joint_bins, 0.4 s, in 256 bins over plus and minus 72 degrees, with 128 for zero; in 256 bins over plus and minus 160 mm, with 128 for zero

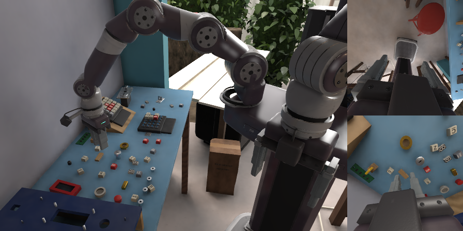R joints 44 53 8 82 -1 38 133, 397 -520 64, -1 0 -100, -5 100 1, 28. L joints -26 5 9 121 0 45 26, 332 56 250, 0 0 -100, 0 -100 0, 94. Torso joints 735. Base. Camera 690 123 585, -61 -59 -53, -69 72 -1

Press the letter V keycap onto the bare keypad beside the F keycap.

115 152 117 94 128 149 155 77 128 128 128 128 128 128 128 255 128 128 128 128
